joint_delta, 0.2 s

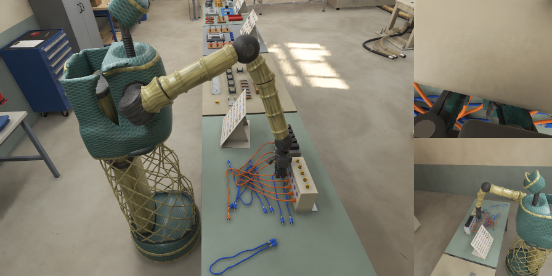R joints 116 -7 -14 99 48 -21 -40, 745 -286 63, 6 -1 -100, -9 -100 0, 14. Torso joints 829. Base. Camera 307 -1196 1141, 4 76 -65, 99 -10 -5

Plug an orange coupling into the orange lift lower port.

R497500499491501500505486 B500500500
